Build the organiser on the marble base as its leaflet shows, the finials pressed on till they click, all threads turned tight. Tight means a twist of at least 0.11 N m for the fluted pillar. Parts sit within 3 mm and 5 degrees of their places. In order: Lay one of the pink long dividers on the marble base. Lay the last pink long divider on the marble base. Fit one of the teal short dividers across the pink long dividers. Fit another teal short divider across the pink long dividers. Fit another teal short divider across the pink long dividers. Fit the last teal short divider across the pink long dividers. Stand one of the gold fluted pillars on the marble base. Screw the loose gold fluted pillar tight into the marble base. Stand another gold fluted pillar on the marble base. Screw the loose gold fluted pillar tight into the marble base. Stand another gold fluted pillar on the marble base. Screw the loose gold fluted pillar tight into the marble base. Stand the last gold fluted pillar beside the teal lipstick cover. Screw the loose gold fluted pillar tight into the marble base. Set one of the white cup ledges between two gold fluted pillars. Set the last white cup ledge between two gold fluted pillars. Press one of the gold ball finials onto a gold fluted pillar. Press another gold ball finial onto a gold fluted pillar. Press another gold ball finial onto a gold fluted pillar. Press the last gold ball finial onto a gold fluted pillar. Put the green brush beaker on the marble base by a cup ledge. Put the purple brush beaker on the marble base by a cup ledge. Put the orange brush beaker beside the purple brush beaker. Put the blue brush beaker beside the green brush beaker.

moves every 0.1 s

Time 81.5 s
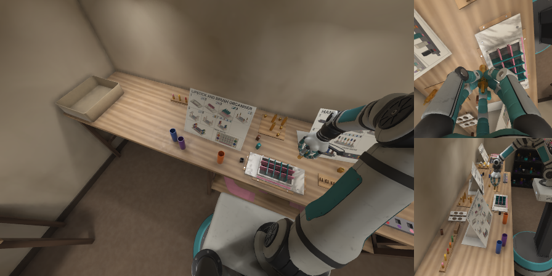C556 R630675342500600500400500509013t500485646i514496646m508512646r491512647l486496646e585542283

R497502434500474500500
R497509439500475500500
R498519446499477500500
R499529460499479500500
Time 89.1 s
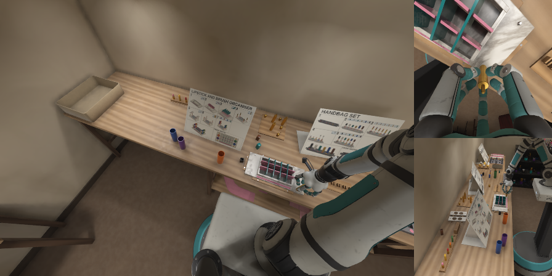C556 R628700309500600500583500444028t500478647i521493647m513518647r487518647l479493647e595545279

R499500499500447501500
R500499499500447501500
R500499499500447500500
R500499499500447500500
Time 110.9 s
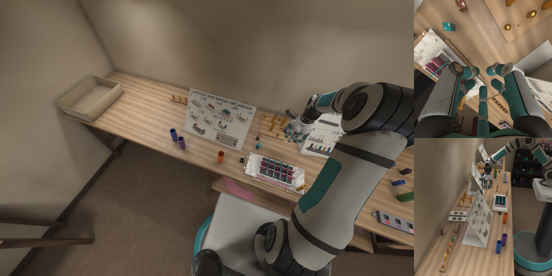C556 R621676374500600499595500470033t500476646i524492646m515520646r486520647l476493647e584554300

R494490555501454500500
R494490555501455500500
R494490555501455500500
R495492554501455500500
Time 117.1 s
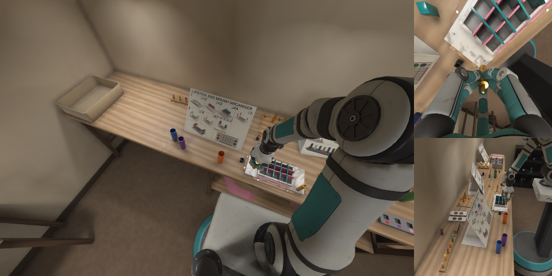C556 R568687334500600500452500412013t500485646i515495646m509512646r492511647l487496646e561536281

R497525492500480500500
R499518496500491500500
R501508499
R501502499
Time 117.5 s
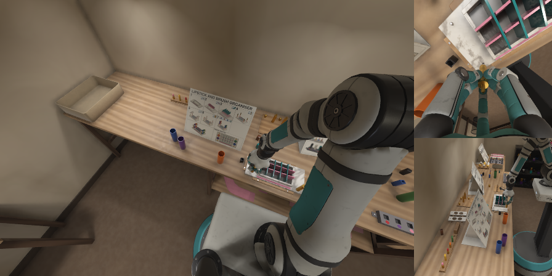C556 R567694333500600500464500407013t500485646i515495646m509512646r492511647l487496646e562540288

hold
hold
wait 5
R501504498
R501510498500500501500
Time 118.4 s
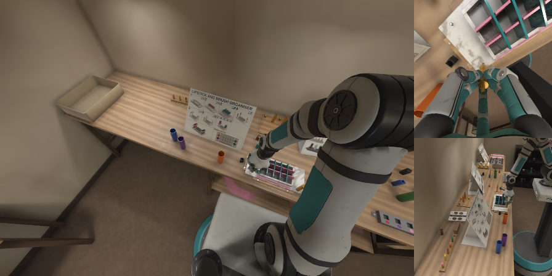C556 R567694333500600500464500407013t500485646i515495646m509512646r492511647l487496646e562540289

R501511498
R501508498
R500507499m484476479
R500507499
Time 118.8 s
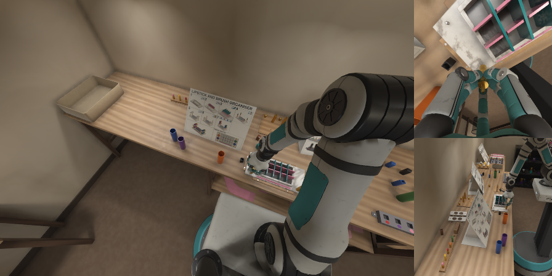C556 R567699333499600500464500407013t500485646i515495646m509512646r492511647l487496646e563543293

hold
hold
hold
Rt500518489i475508483m487479483r514478483l524507483
R501500499500503500500t500516491i478507486m488481485r512480486l522506486
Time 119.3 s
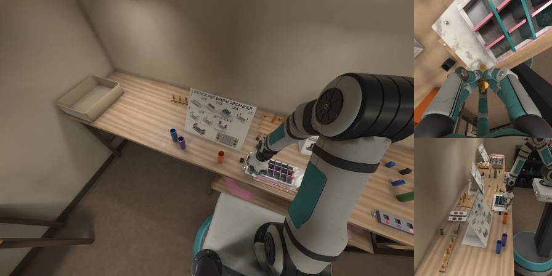C556 R567700333500600500464500407013t500485646i515495646m509512646r492511647l487496646e563543293

R501500499500522500500t500515491i480507487m489482486r511482487l520505487
R501500499500542500500t500513493i482506489m490484488r510483489l518505489
R501500498500551500500m491485489r509484490l517504490
R501500498500553500500t500512493i483506490
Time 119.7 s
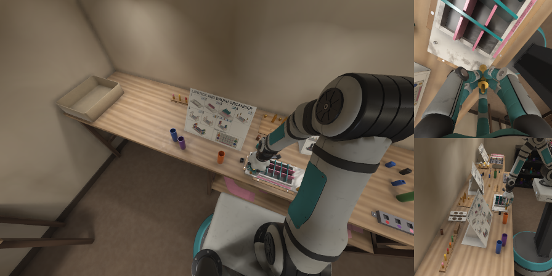C556 R567700333500600500423500436014t500485647i515495646m509512646r491512647l486496647e563543293

R501501498500554500500i484506490m492486490r509485490l516504490
R501500498500554500500t500512494l516504491
R501500498500554500500i484505491r508485491
R501500498499553500500t500511494
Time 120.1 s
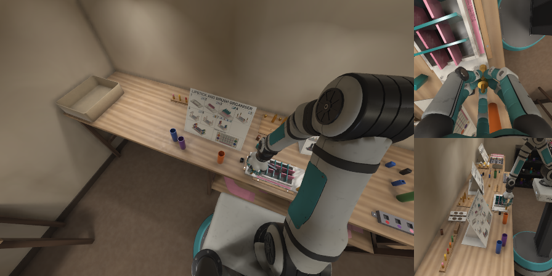C556 R567700333500600500400500500014t500485647i515495647m509512646r491512647l486496647e563543293

R501500498499553501500
R501501498500554501500
R500500498500554500500
R500500498500553500500
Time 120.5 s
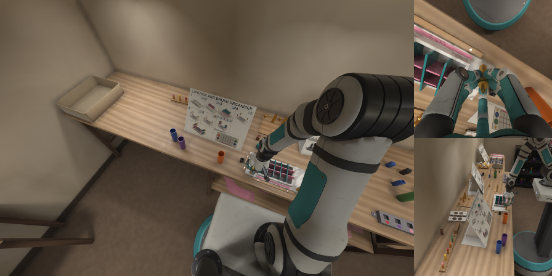C556 R567700333500600500438499578014t500485647i515495647m509512646r491512647l486496647e563543293

R500500498500553500500
R500500498499553500500
R500500498499553500500
R500500498500553500500
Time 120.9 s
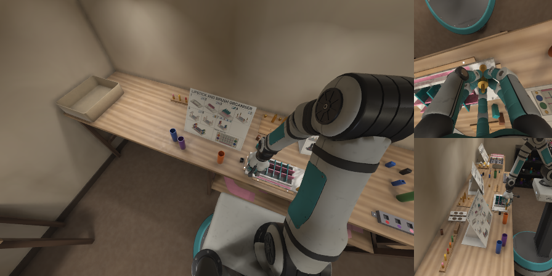C556 R567700333500600500512500599014t500485647i515495647m509512646r491512647l486495647e563543293

R500500498500553500500
R500500498500553501500
R500500498500553501500
R500500498500553500500
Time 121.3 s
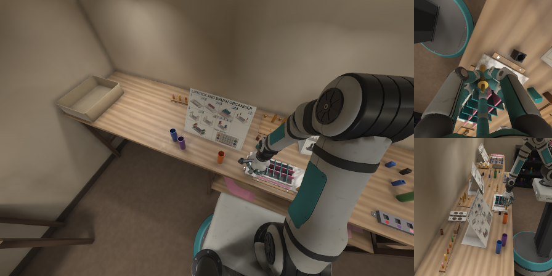C556 R567700333499600500579501561014t500485647i515495647m509512646r491512647l486495647e563543293

R500500499500553500500
R500500499500553500500m493487491r508486491
R500500499500553500500
R500500499500553500500
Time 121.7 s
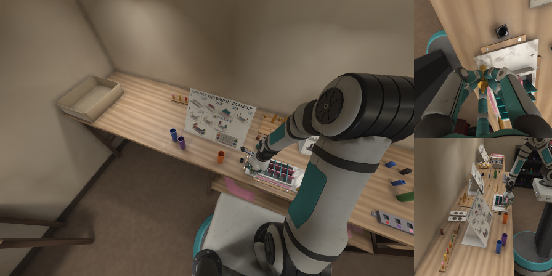C556 R567700333499600500599500487014t500485647i515495647m509512646r491512647l486496647e563543294

R500500499500553500500
R500500499500553500500
R500500499500553500500
R501500499500553500500
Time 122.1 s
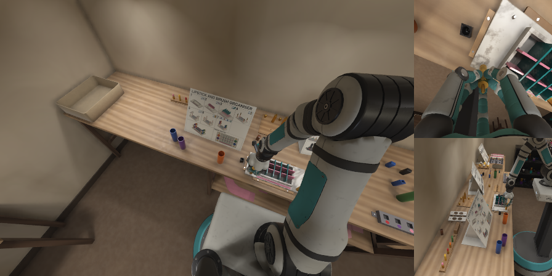C556 R567700333499600500560500420014t500485647i515495647m509512646r491512647l486496647e563543294

R501500499500553500500
R501500499500539500500
R501500499500518500500
hold
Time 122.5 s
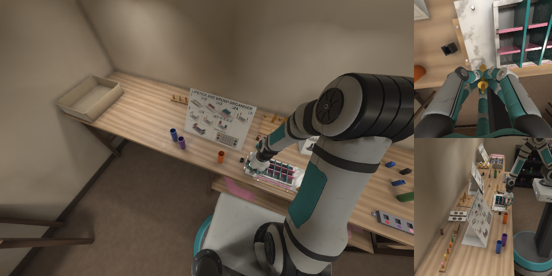C556 R567700333499600500509500400014t500485647i515495647m509512646r491512647l486496647e563543293

hold
Rt500508496i489504494m495491494r506490494l511502494
R501500499500499500500t500502499i497501499m498497499r502497499l503501499
R501500499500495500500t500499500i501500500m500501500r500501500l499500500
R501500499500489500500
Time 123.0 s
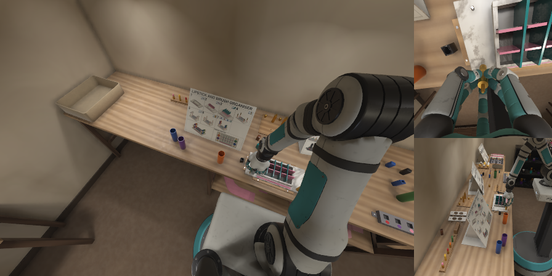C556 R567700333499600500511500401016t500483647i516495647m509513646r491513648l485495647e563543293

R501500499500472500500t500499499m501500499r500500499
R501500499500456500500i501499499m501500499r500501499l499500499
R500500499501448500500t500497500i503498500m503502500r498503500l497499500
R500499499501447500500t500494500i505498500m504505500r496506499l494498499
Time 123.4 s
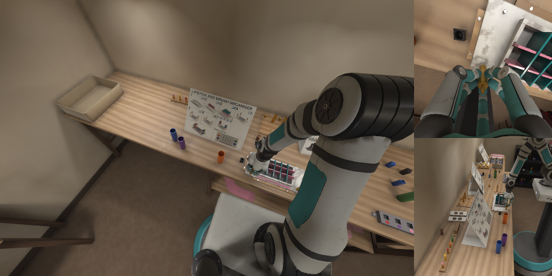C556 R567700333499600500563500422020t500482646i517494646m510515646r489514647l483494647e563543294

R501499499500447500500t500496500i504499500
R501499499500447500500i502500500m502502501r498503500l497499500
R500499499501447500500m500500501
R500499498501448500500r501499500
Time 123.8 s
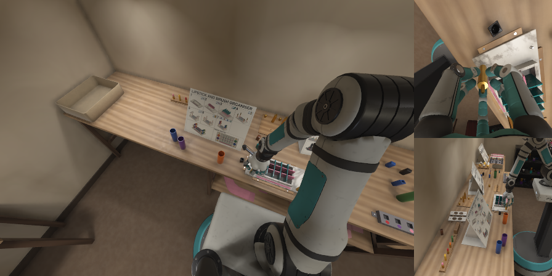C556 R567700333500600500600500490029t500478646i521493647m514518647r486519647l478493647e563543293

R501499498500448500500
R501499499500447500500
R501500500500447500500l501500500
R500500499500447500500
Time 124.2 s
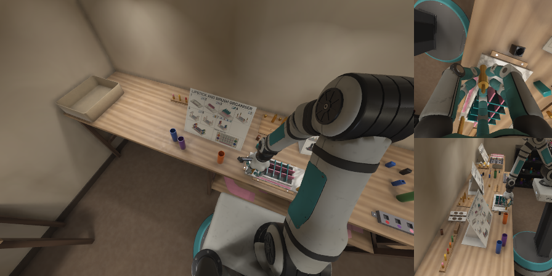C556 R567700333500600500577500564028t500478646i521493647m513518647r487518647l479493647e563543294

R500499499500447501500
R500499499500447501500
R501499499500447500500
R501499499501448500500
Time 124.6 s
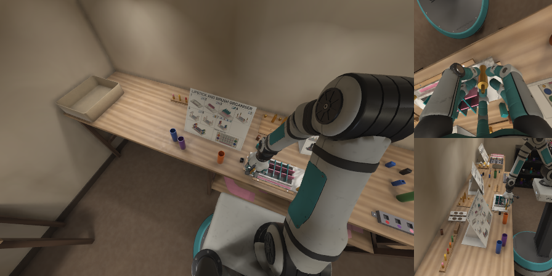C556 R567700333499600500508500600028t500478646i521493647m513518647r487518647l479493647e563543294

R501499499501448500500
R500500498500447500500
R500500499500447500500
R501499499500447500500
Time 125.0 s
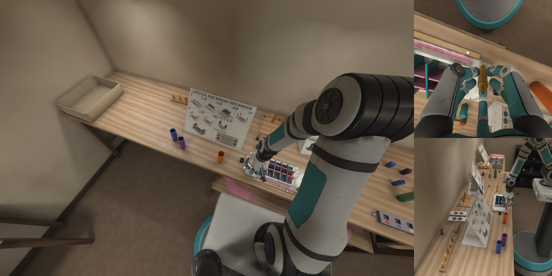C556 R567700333499600500435500576028t500478646i521493647m513518647r487518647l479493647e563543294

R501499499501447500500
R500499499501447500500
R500499498500447500500
R501499499500451500500
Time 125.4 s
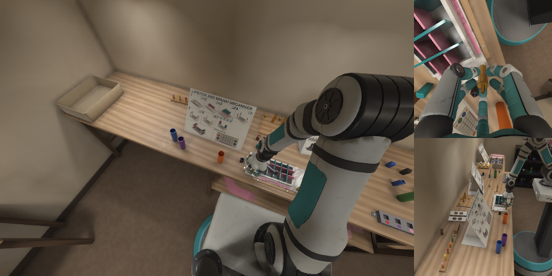C556 R567700333499600500400500507028t500478646i521493647m513518647r487518647l479493647e563543294

R501499499500469500500
hold
hold
hold
R500500499t500503500i497501500m498497500r502497500l503501500
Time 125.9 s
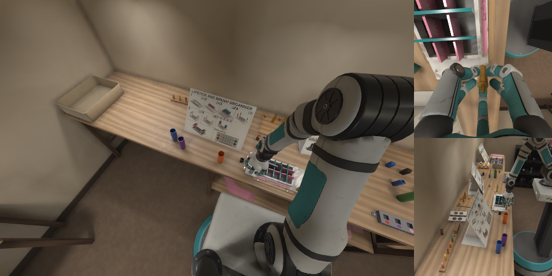C556 R567700333500600500402500480028t500478646i521493647m513518647r487518647l479493647e563543294

Rt500505500i495502500m497496500r503496500l505502500
R501500499501501500500t500505500m497496500r503496500l505502500
R501500499501502500500t500505500i495502500m497496500r503496500l505502500
R500499498500505500500t500505500i495501500m497496500r503496500l505502500
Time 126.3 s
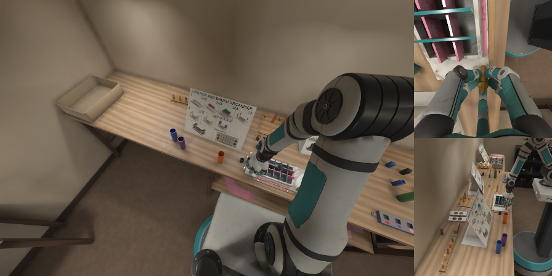C556 R567700333500600500402500481018t500483647i516495647m510514647r490514647l484495647e563543294

R500499499500511500500t500501500i499500499m499499499r501499499l502501499
R501500499500527500500t500504497i494502496m496494496r504494496l507502496
R501500499500544500500t500508494i488505492m492490492r507489492l513504492
R500499498500551500500t500511494i485506491m490487491r509486491l516504491
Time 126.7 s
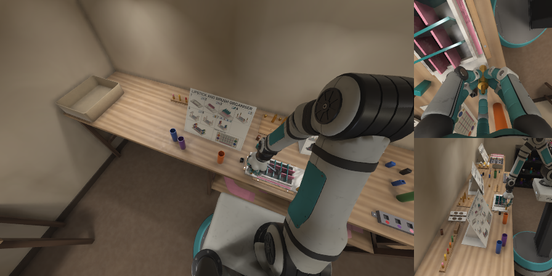C556 R567700333500600500402500520015t500484646i515495646m510512647r491513646l485496647e563544294

R500499498500553500500m490488491l515504491
R501498499500553500500t500510495
R501498499500553500500
R500498499500553501500
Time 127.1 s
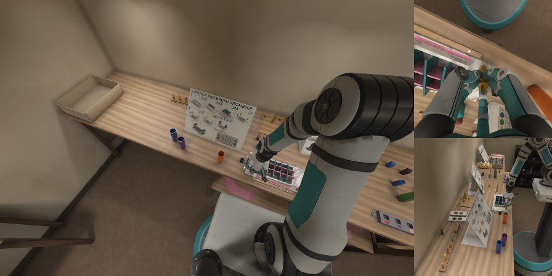C556 R567700333500600500446500584014t500485646i515495646m509512646r491512646l485496646e563544294

R500498499500553501500
R501498499500553500500
R500498499500553500500
R500498499500553500500
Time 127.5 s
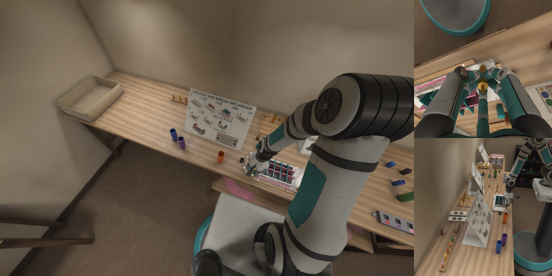C556 R567700333500600500522500598014t500485646i515495646m509512646r491512646l485496647e563544294

R501498499500553500500
R501498499500553500500l515503491
R500498499500553500500
R500498499500553500500
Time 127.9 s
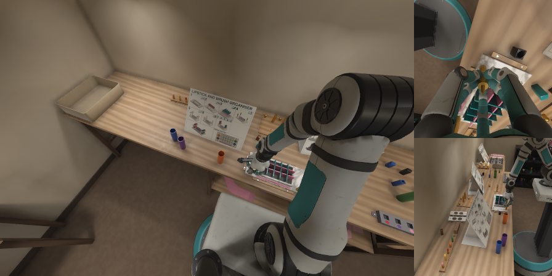C556 R567700333500600500585500553014t500485646i515495646m509512646r491512646l485495646e563544294

R501498499500553500500
R501498499500553500500
R500498499500553500500
R500498499500553500500
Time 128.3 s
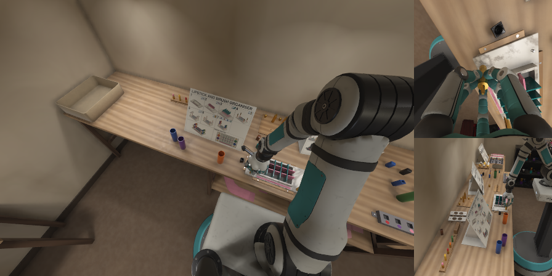C556 R567700333500600500597500477014t500485646i515495646m509512646r491512646l486495646e563544294

R501498498500553500500
R501498498500553500500
R500498499500552500500
R500498499500552500500
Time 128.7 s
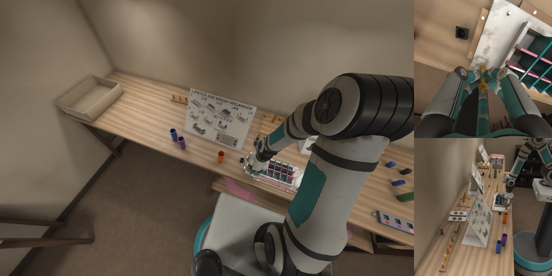C556 R567700333499600500552500415014t500485646i515495646m509512646r491512646l486495646e563544294

R500498499500549500500
R501498499500531500500
R501498499500512500500
hold
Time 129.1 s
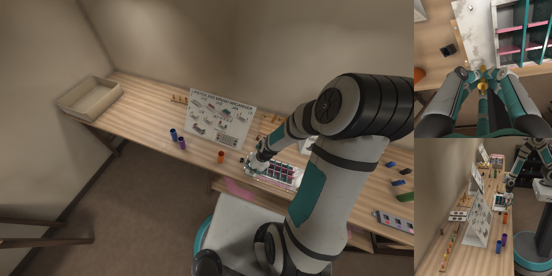C556 R567701333499600500507500400014t500485646i515495646m509512646r491512646l486495646e563544294

Rm490489492r507487491l516502491
hold
hold
hold
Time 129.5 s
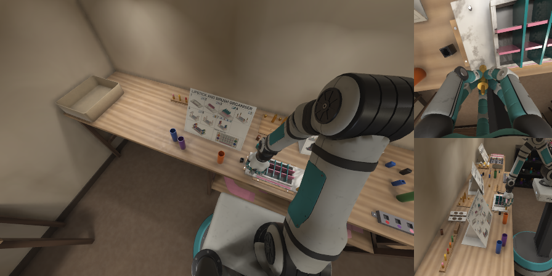C556 R567701333499600500507500400014t500485646i515496646m509512646r491512646l486495646e563544294

R501497499
hold
hold
Rt500505497i493502496m496494496r505494496l508502495
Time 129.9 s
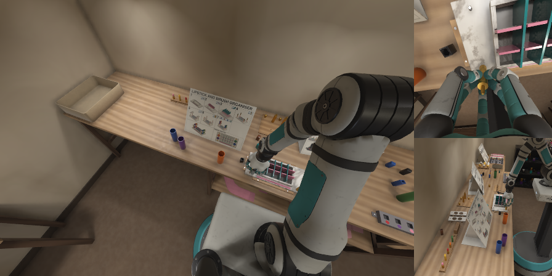C556 R567700333499600500507500400014t500484646i515496646m508513646r490512646l486494647e563544294

R501497499501499500500t500499500i499500500m500499500r501500500l500501500
R501497499501495500500i501500500m500501500r500501500l499500500
R500497499500489500500m500501500
R500498499500473500500t500500499i501500499m501500499r500500499l500500499
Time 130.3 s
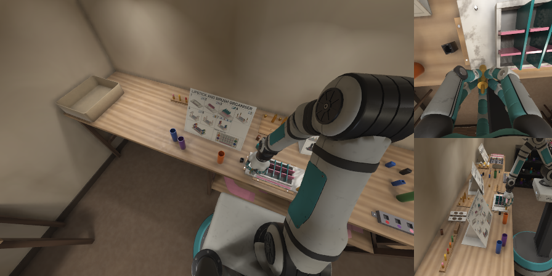C556 R567700333499600500520500402018t500483646i516496647m509515647r489514647l484494647e563543294

R501499498500456500500t500499499m501500499r500500499l500500499
R501499498500448500500t500496500i504498500m503503499r498503499l496499499
R500499499500447500500t500496500l496498500
R500500499501447500500
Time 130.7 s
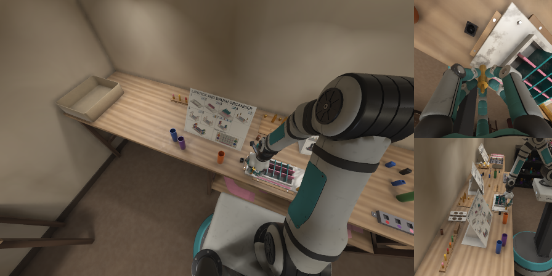C556 R567700333500600500582500443025t500479646i520494646m512517646r487516646l481493646e563543294

R501500498501447500500l498500500
R501499498500447500500t500499501m501501501r500502501
R500499499500447500500
R500499499500447500500
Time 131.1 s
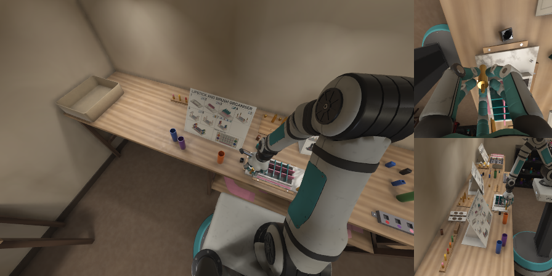C556 R567700333500600500598500519028t500478647i520494646m513518647r487518647l479493646e563543294

R501499499500447500500
R501499499500447501500
R500499499500447501500
R500499499500447500500
